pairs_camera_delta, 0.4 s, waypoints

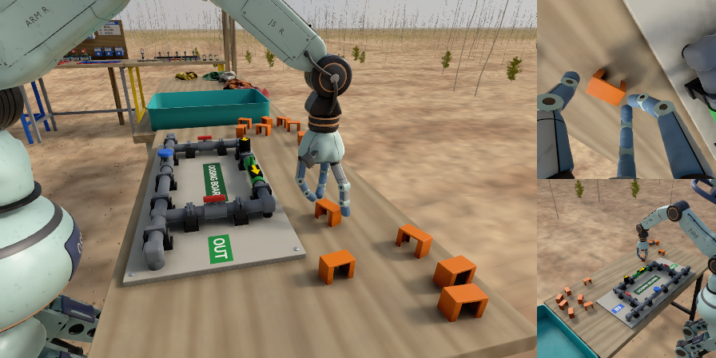R 108 35 686, 0 90 44, -58 -35 73, 51, tips 0 -79 146, 9 5 146, -9 5 146. Base. Camera 1197, -1 -90 -43

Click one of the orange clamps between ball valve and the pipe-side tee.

position x=+3 y=+13 z=+3 rotation rx=-0.1 ry=+0.0 rz=+0.1 grip=-1 thumb thumb_x=+0 thumb_y=+1 thumb_z=+0 index index_x=+0 index_y=+0 index_z=+0 middle middle_x=+0 middle_y=+0 middle_z=+0
